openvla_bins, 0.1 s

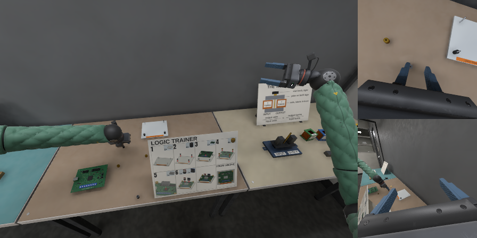R 397 -213 661, -87 -28 41, 47 -75 47, 110. L -338 146 899, -7 37 93, 99 -11 11, 38. Base. Camera 766, 0 -74 -67

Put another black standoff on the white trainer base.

128 128 128 128 128 128 255 126 131 128 128 128 128 88 128 128 128
